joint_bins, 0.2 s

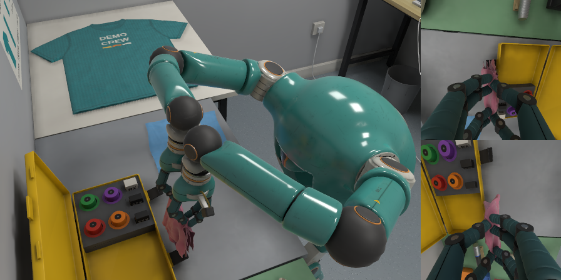R joints 139 47 -72 93 -78 98 87, 513 -11 970, 16 2 -99, -98 16 -16, 0, tips 0 -8 146, 12 5 146, -12 4 147. L joints 148 59 -88 98 -69 87 63, 521 66 968, 16 -5 -99, 98 -13 16, 0, tips 0 7 145, 12 -5 146, -12 -4 146. Torso joints 310. Base. Camera 708 517 1689, -34 -63 -70, -88 48 0

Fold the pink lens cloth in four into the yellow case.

128 128 128 128 128 128 128 0 128 128 128 128 128 128 128 128 128 128 128 128 128 128 128 128 0 128 128 128 128 128 128 128 128 128 128 132 131 128
